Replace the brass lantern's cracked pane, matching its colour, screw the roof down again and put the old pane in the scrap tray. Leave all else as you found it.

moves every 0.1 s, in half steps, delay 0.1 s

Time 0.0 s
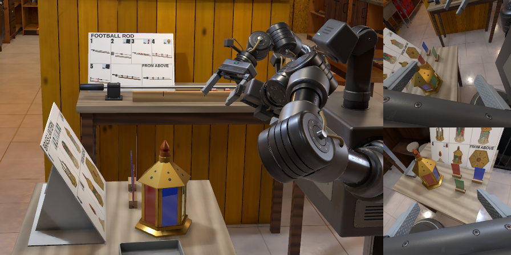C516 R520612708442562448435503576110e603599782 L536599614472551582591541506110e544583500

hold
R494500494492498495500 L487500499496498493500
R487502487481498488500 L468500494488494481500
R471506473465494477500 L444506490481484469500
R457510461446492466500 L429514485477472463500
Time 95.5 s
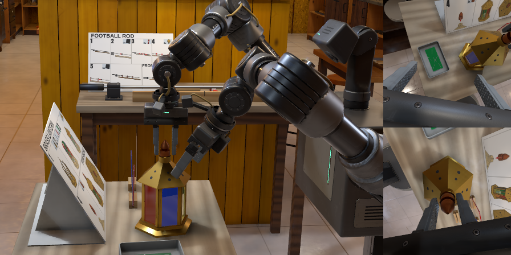C516 R484634637500600500404500472034e525547688 L498627592451584521540500592110e544562519

R500500500500366500500
R500500500500366500500
R500500500500376500466
R502500499502416499500
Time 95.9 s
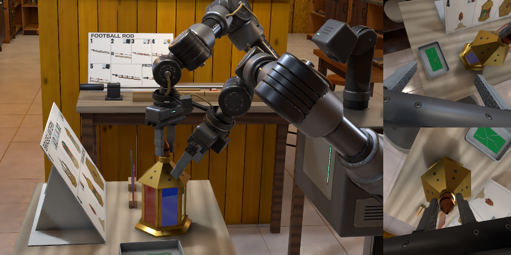C516 R484634637500600500460500408034e526546687 L498627592451585521540500592110e544562519

R500500500
R500498500500492500500
hold
hold
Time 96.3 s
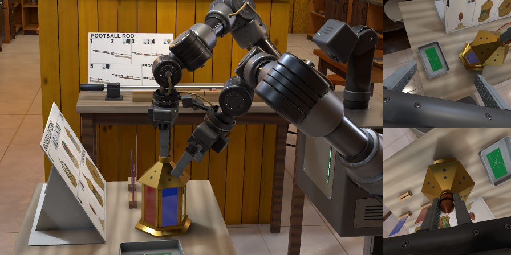C516 R485634637500600500486500401025e527545686 L498627592451585521540500592110e544562519

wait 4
R499496498
hold
hold
R499496498500550500500
R499496498500598500500
R499498498500630500500
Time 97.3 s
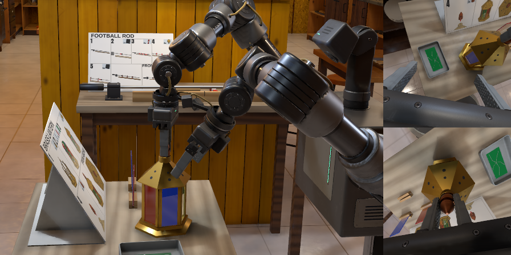C516 R485634637500600500469500405025e526547687 L498627592451584521540500592110e544562519

R500498500500634500500
R500498500500634500500
R500498500500634500500
R500498500500634500500
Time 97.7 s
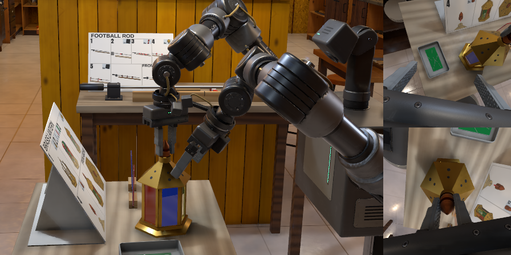C516 R484634637500600500407500464025e521551689 L498627592451584521540500592110e544562519

R500498500500634500500
R501498502500632500500
R503498501500634500500e493510507
R503498501500632500500e499502503
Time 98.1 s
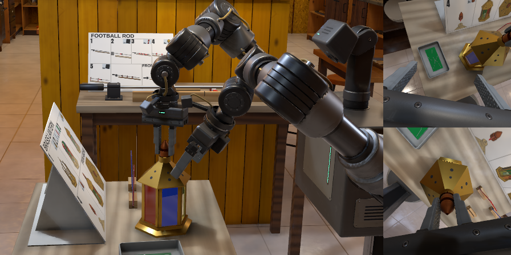C516 R484634637500600500413500550025e517555691 L498627592451585521540500592110e544562519

R503498501501634502500e503496501
R503498501501632502500e498500501
R504498500500634500500e502498499
R504498500500634500500e502500499
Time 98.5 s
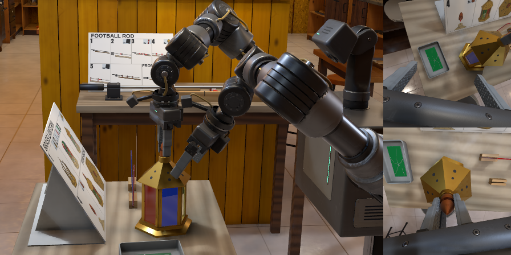C516 R484634637500600500483500599025e517555692 L498627592451585521540500592110e544562519

R504498500500634500500e503498498
R503498498500634500500e499500498
R503498498500632500500e502496496
R503498498500632500500
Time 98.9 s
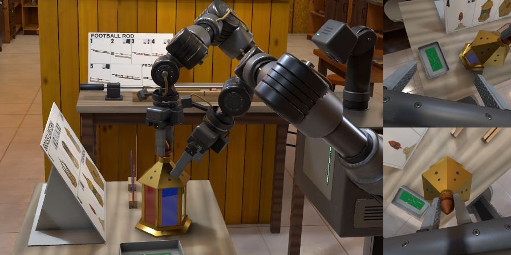C516 R484634638500600500567500575025e517555692 L498627592451585521540500592110e544562519

R503498498500632500500e503496498
R502498496500634500500
R502498496500634500500e505494497
R502498496500632500500
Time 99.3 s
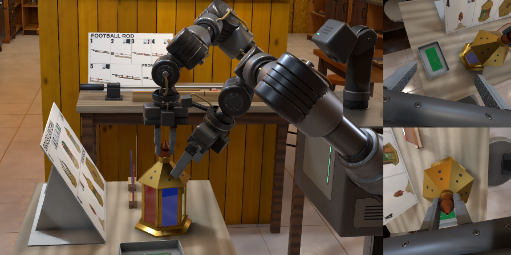C516 R484634638500600500600500496025e517555691 L498627593451585521540500592110e544562519

R502498496500632500500e506494499
R501498497500632500500
R501498497500626500515e497506502
R501498497500584500509
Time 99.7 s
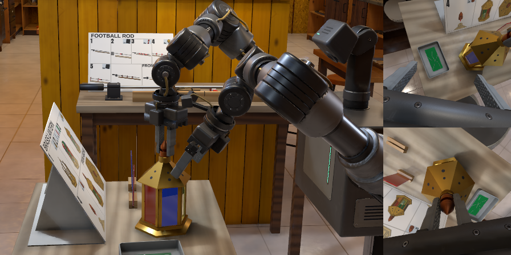C516 R484634638500600500560500420025e516556692 L498627592451585521540500592110e544562519

R499498498498536501500
R499498498
R500500500500492500500
R500500500500454500500
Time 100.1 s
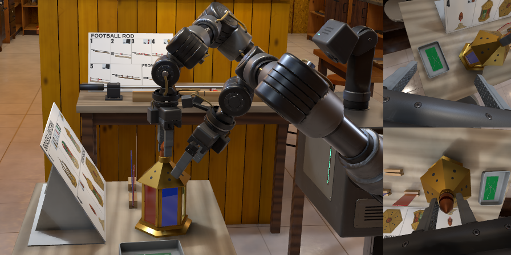C516 R484634637500600500538500407034e516556692 L498627592451584521539500592110e544562519

R500500500500410500500
R502500499500382500500e519478493
R501500502500374500500
R501498502500374500500
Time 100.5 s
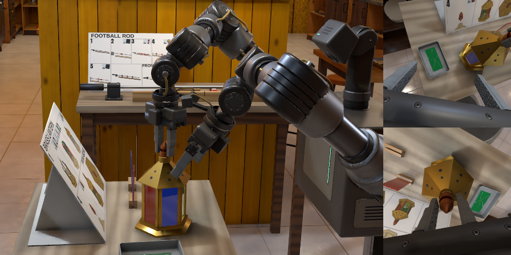C516 R484634637500600500582500443034e519553691 L498627592451585521540500592110e544562519

R501500502500372500500
R500500500501374502500e523476488
R500500500500374500500
R502498499500374500500
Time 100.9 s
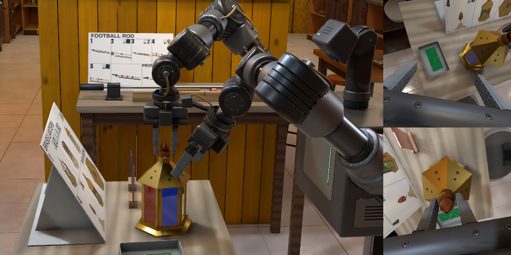C516 R484634637500600500597500524034e522549689 L498627592451585521540500592110e544562519

R502498499500376500500
R500498500500374500500e508494497
R498500501500376500500e499502503
R500500500500374500500e494506506
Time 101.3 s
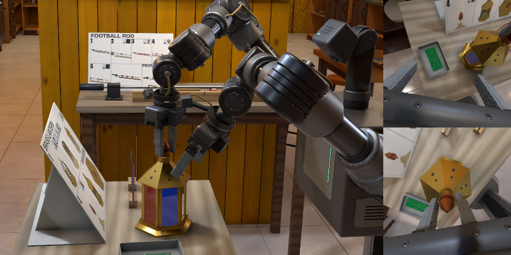C516 R485634637500600500547500588034e524548688 L498627592451584521540500592110e544562519

R500500500500374500500
R500500500500374500500e500498500
R500500500500376500500
R500500500500374500500e498502504
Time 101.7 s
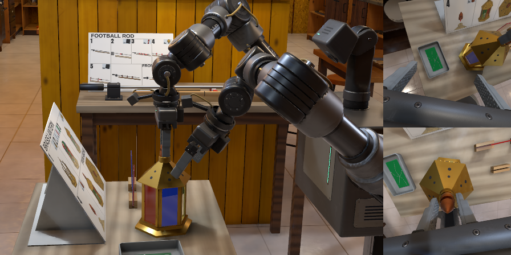C516 R484634637500600500466500594034e524548688 L498627592451584521540500592110e544562519

R500500500500374500500
R500500500500374500500e496504505
R500500500500382500466
R501500502500422500500
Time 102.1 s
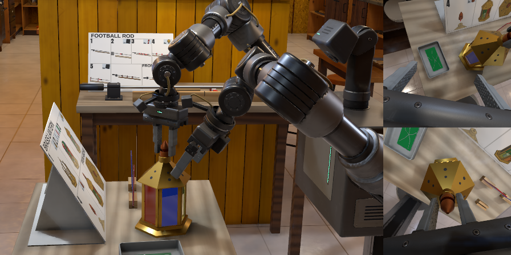C516 R484634637500600500407500538034e524548688 L498627592451584521540500592110e544562519

R500500500500464500500
hold
hold
hold
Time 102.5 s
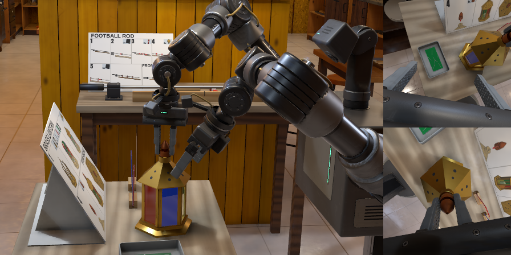C516 R484634637500600500401500514026e525547687 L498627592451585521540500592110e544562519

R502498499500544500500
R502498499500590500500
R502498499500616500500
R502498499500620500500
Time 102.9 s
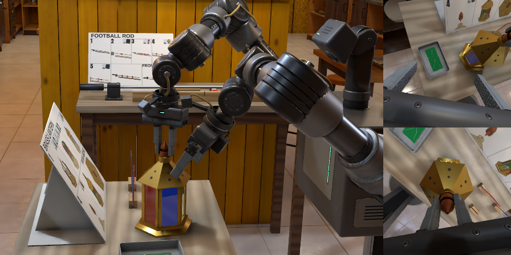C516 R484634637500600500417500556026e522549689 L498627592451585521540500592110e544562519

R502498499500622500500
R502500499500620500500e483518511
R502500499498620501500
R502500499498620501500
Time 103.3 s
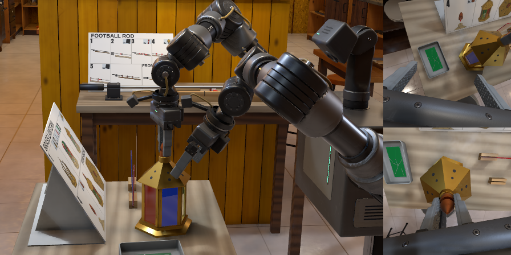C516 R484634637500600500482500598026e519553690 L498627592451585521540500592110e544562519

R502500499498620501500
R503500498499620498500e495506503
R503500498499618498500
R503500498498618501500e506494501
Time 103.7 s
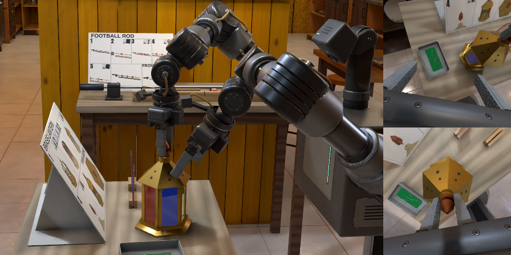C516 R484634637500600500558500581026e517555691 L498627592451585521540500592110e544562519

R503500498498620501500
R503500498498620501500e503498501
R503500498500620500500e500500500
R501500497500618500500e504496500
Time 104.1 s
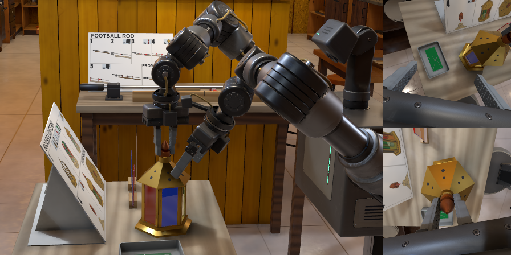C516 R484634638500600500599500515026e517555691 L498627592451585521540500592110e544562519

R501500497498610501500e501498502
R501500497498604501500
R501500497500594500500e498502501
R503500501500586500500e502498499
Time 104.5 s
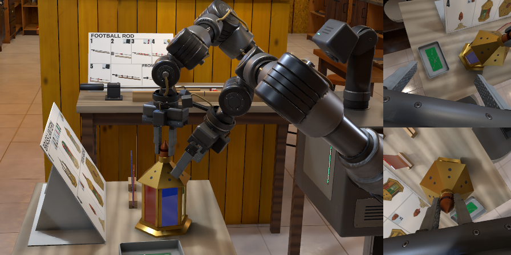C516 R484634637500600500586500449025e517555691 L498627592451585521540500592110e544562519

R503500501500574500500
R503500501500564500500
R503500501500554500500
R502500499500542500500
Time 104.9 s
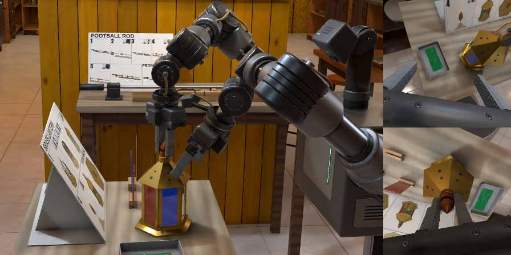C516 R484634637500600500557501418027e516556691 L498627592451585521540500592110e544562519

R502500499499526498500
hold
hold
R502500499500502500520
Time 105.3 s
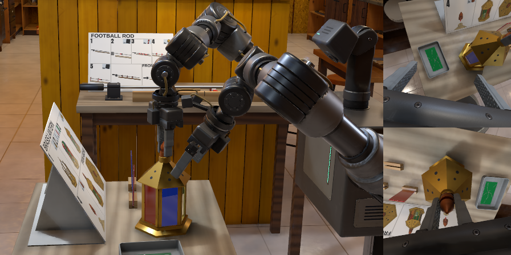C516 R484634637500600500548500412026e515557692 L498627592451585521540500592110e544562519

hold
hold
hold
R500496500e507492500 L500500500
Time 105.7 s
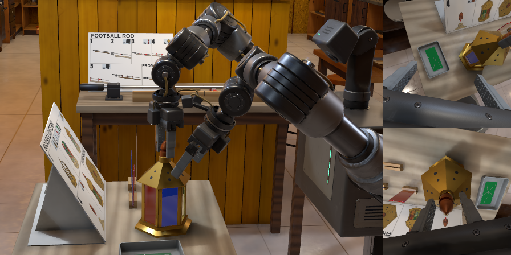C516 R484634637500600500547500412046e515557692 L498627592451584521540500592110e544562519

R500476500e520476495
R501454502499498503500e538460493
R501430513498494508500e547452511
R504422528496490512504e550454535
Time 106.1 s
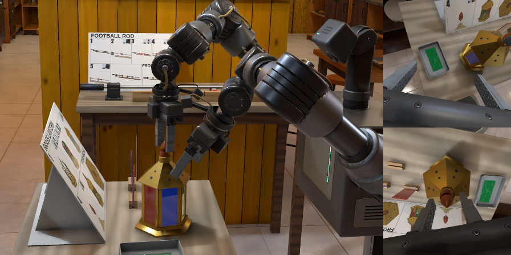C516 R484627638498600500548501413046e521551691 L498627592451585521540500592110e544562519

R503438538495490515500e541464550
R501464544496490517517
R500482552499488517500
R499486567499486522523
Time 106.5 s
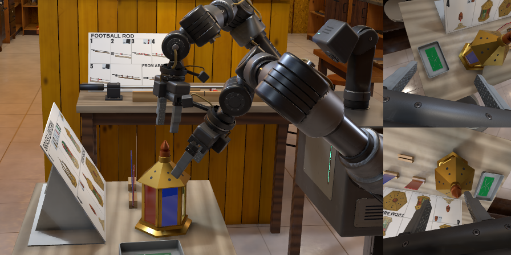C516 R485618646488599497554504416063e528545702 L498627592451584521540500592110e544562519

R497490586503482527500
R498492603502480529530e544500609
R496494611503480531500e550508615
R498494610503480531510e552518618
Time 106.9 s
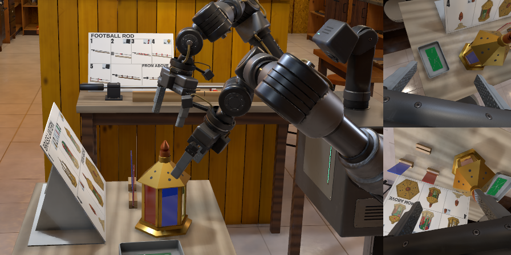C516 R484617664470595495563516424107e536545723 L498627592451584521540500592110e544562519

R496496604503480531500e551528612
R495496598505480530500
R498496579503484524500
R499498555503490517500
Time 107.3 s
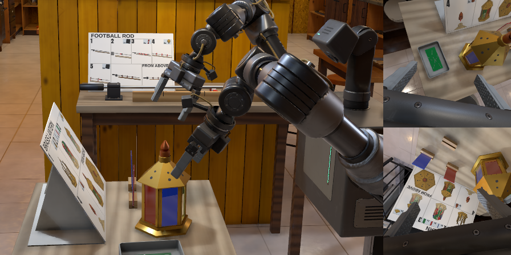C516 R484616683452588492568530433110e545552743 L498627592451584521540500592110e544562519

R499498529
R498500508502498503500
hold
hold
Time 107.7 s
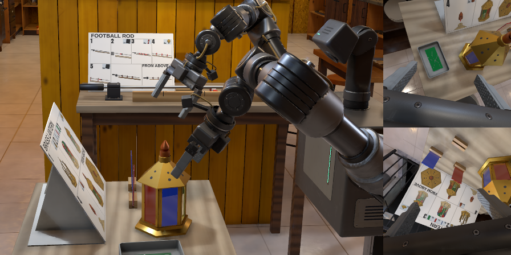C516 R483616687449586491568534435110e547554747 L498627592451584521540500592110e544562519

hold
hold
hold
R502500499
hold
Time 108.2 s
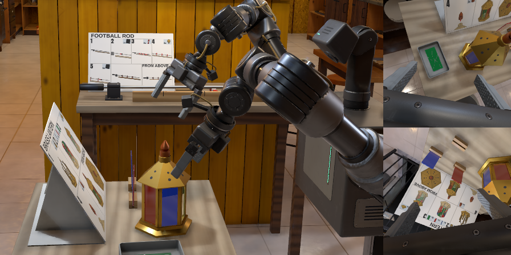C516 R483616687449586491568534435110e547554747 L498627592451584521540500592110e544562519

R501500502
hold
hold
hold
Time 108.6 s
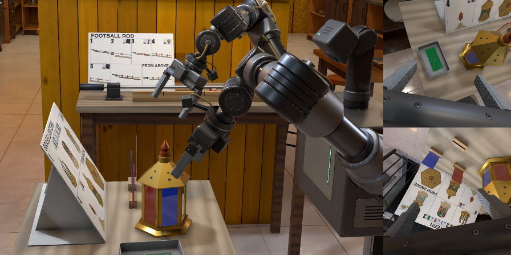C516 R483616687449586491568534435110e547554747 L498627592451584521540500592110e544562519

hold
hold
hold
hold
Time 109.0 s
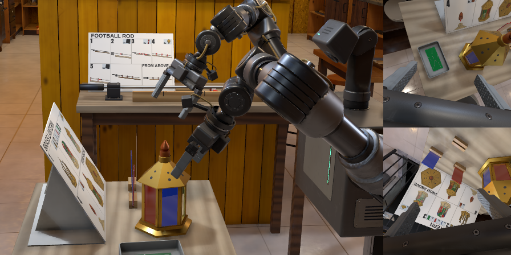C516 R483616687449586491568534435110e547554747 L498627592451584521540500592110e544562519

hold
hold
hold
hold
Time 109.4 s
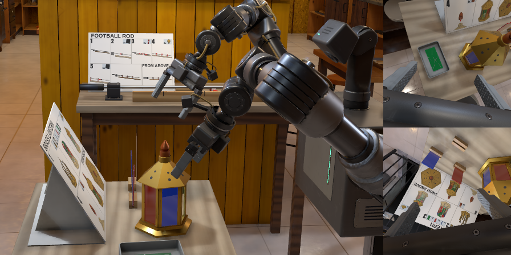C516 R483616687449586491568534435110e547554747 L498627592451584521540500592110e544562519

done
